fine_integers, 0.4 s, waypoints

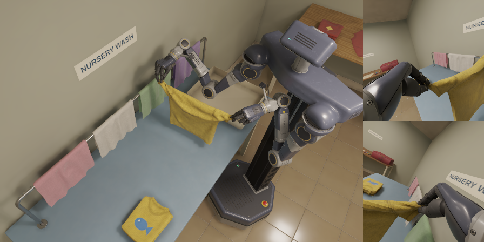R 479 -461 1211, 48 30 -83, 81 22 55, 0, tips 14 37 126, 24 50 125, 5 51 127, -10 43 56, -22 42 51. L 259 -61 1212, 53 -36 -77, -85 -24 -48, 0, tips 14 -40 125, 24 -50 126, 6 -51 126, -10 -43 56, -22 -41 51. Base. Camera 869 534 2218, -29 -54 -79, -90 44 3
47886,-46060,121104,16474,22734,8049,0,1410,3668,12621,2377,4985,12546,473,5068,12671,-976,4254,5570,-2193,4195,5076,25874,-6055,121188,-21716,18856,-10323,0,1369,-3952,12548,2442,-5018,12571,593,-5067,12608,-1036,-4296,5612,-2176,-4129,5120,0,0,0

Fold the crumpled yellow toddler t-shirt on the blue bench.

46738,-46587,119996,16511,22727,8002,0,1708,6161,11730,2134,4201,12190,497,4014,12109,-1011,4231,5594,-2127,4110,5143,24853,-6831,120043,-21774,18921,-10197,0,1577,-5169,12226,2266,-4372,12358,560,-4559,12372,-1012,-4255,5631,-2128,-4111,5149,-31,-12,-3
